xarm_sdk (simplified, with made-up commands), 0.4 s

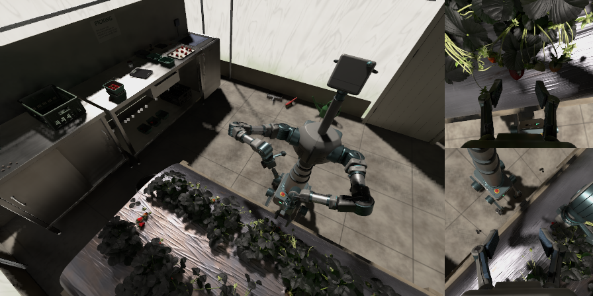R 382 -152 316, -16 34 -93, 64 75 16, 76. L 544 16 112, 46 1 -89, -18 -98 -10, 63. Base. Camera 1135 -26 1360, -54 -36 -76, -55 84 -1
right.set_servo_cartesian([381.9, -151.6, 316.1, 170.0, -19.7, 143.0])
right.set_gripper_position(673)
left.set_servo_cartesian([543.7, 15.7, 112.2, -173.4, -26.5, -13.4])
left.set_gripper_position(558)
base.move(0.0, 0.0, 0.0)

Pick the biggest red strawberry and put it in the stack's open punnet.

right.set_servo_cartesian([381.8, -151.8, 316.2, 170.0, -19.7, 143.0])
left.set_servo_cartesian([554.9, 19.0, 91.6, -173.3, -27.2, -13.9])
